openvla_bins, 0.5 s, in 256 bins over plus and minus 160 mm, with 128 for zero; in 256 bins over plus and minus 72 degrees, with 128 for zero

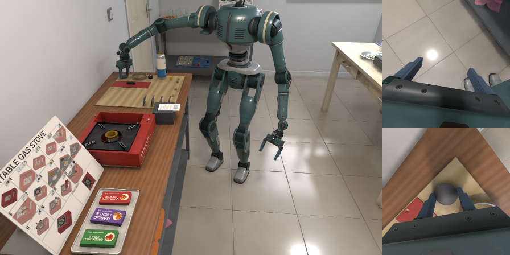R -483 -375 2091, -16 76 63, 60 -43 68, 52. L 498 171 1883, -41 90 16, -61 -40 69, 110. Base. Camera 1618, -1 -85 -53

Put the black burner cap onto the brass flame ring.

145 125 81 128 128 128 99 128 128 128 128 128 128 255 128 128 128
